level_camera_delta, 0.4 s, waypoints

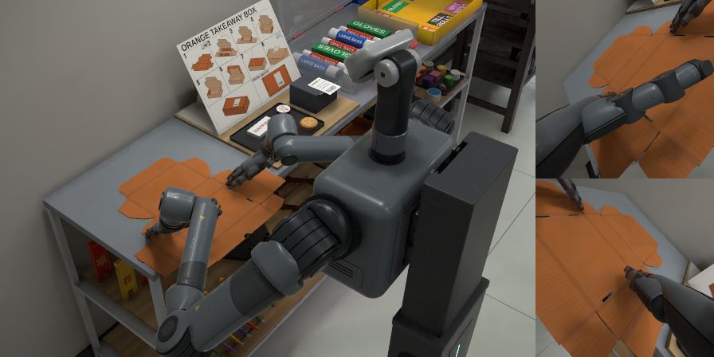R -42 1187 1356, 20 97 -9, -87 22 44, 29, tips 58 103 74, 33 143 97, 6 155 99, -22 144 97. L -247 1186 1123, 13 97 -19, 57 -23 -79, 96, tips 124 -4 34, 34 -144 95, 6 -153 100, -22 -144 97. Base. Camera 2002, -1 65 76, 100 2 0

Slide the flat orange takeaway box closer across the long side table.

R497480471500502501494t500500500i500500500m500488512r500499500 L478481502502509499500t500500500i500500500m500505506r500500500 B500500500
